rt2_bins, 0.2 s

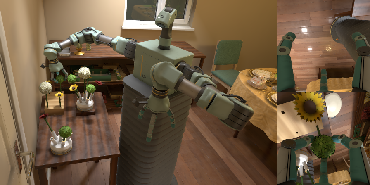R 317 -662 169, -25 -8 -97, -91 -31 26, 48, tips 0 -34 146, 27 15 146, -26 15 147. L 355 280 378, 0 0 -100, 0 -100 0, 142, tips 0 82 147, 71 -41 147, -71 -41 147. Base. Camera 930 727 940, -62 -60 -50, -73 67 10

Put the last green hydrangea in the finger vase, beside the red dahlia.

0 128 131 148 129 127 126 196 128 128 128 128 128 128 128 128 128 128 128 128 128 128 128 0 128 128 128 128 128 128 128 128 128 128 128 128
